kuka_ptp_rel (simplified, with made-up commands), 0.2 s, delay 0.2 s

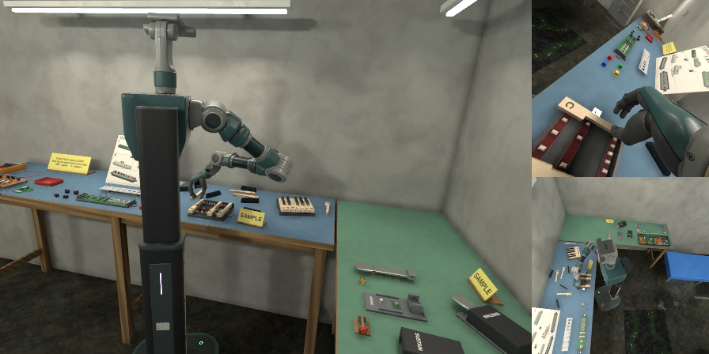R joints 12 54 -44 124 59 -54 -23, 344 -82 67, 0 2 -100, 33 95 2, 21, tips 15 29 124, 25 64 125, 7 64 125, -10 41 60, -22 39 54. Torso joints 830. Base. Camera -1089 -217 590, 95 -13 -28, -12 -99 5

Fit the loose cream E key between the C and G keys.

PTP_REL {A1 6.36, A2 -4.81, A3 -0.58, A4 -8.97, A5 3.04, A6 -2.70, A7 -4.61}
GRIP(21.6)
SET_index({index_x -1.0, index_y -0.1, index_z 0.0})
SET_ring({ring_x 0.1, ring_y -0.4, ring_z 1.4})
SET_little({little_x -0.3, little_y -0.3, little_z 1.3})
